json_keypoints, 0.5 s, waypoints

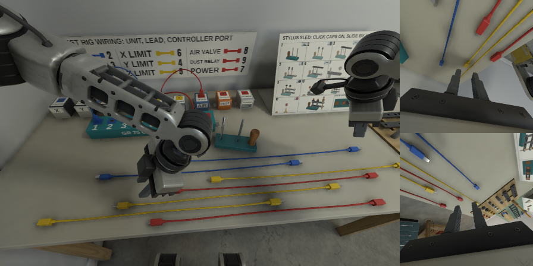R 407 -412 158, -2 -51 -86, 88 -41 23, 26. L 280 132 91, -9 58 -81, -94 -32 -12, 26. Base. Head 0 48. Camera 118 0 459, 67 0 -74, 0 -100 0
{"right": {"points": [408.8, -350.4, 261.4, 386.7, -402.3, 153.1, 427.2, -421.0, 163.5]}, "left": {"points": [291.0, 61.8, 188.0, 258.4, 124.7, 88.4, 301.5, 139.2, 94.0]}, "base": [0.0, 0.0, 0.000], "head": [-0.001, 0.839]}

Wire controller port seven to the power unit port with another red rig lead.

{"right": {"points": [411.1, -349.1, 261.1, 388.8, -401.2, 152.8, 429.3, -420.0, 163.2]}, "left": {"points": [290.9, 62.8, 188.1, 258.4, 125.5, 88.5, 301.5, 140.0, 94.1]}, "base": [-1.9, 0.1, -0.087]}
